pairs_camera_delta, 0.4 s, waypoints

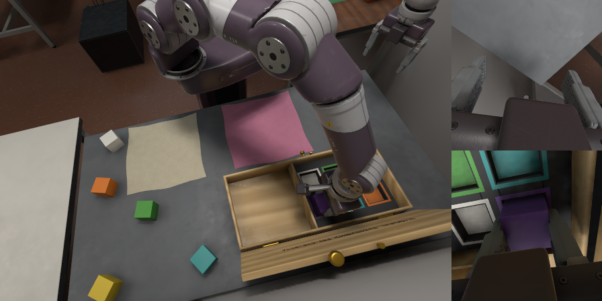R 273 141 613, 10 45 88, 21 86 -47, 50. L 459 -266 649, 10 46 88, -65 -64 41, 94. Base. Camera 1475, -10 -46 -88

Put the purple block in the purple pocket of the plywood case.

R: position x=+1 y=+3 z=+7 grip=-10 | base forward=+0 left=+0 turn_left=+0.0
